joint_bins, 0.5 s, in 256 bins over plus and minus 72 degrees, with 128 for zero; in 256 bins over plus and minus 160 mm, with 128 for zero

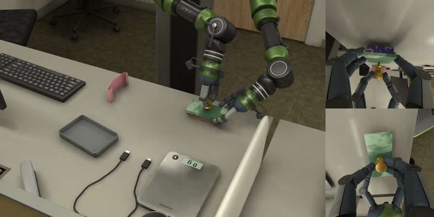R joints -42 14 71 -39 -73 -105, 492 61 75, -1 -1 -100, -90 43 0, 18, tips 0 -17 144, 12 18 146, -12 18 146. L joints 7 16 51 63 -63 135, 510 105 34, -31 -63 -72, 90 -44 -1, 61, tips 0 39 145, 12 -39 147, -12 -38 147. Torso joints 725. Base. Camera 1580 -72 907, -78 -1 -62, -1 100 0

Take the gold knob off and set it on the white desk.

136 133 121 125 105 159 6 128 128 128 128 127 127 128 128 128 128 128 128 128 128 128 123 128 133 128 128 123 129 128 126 128 128 128 128 128
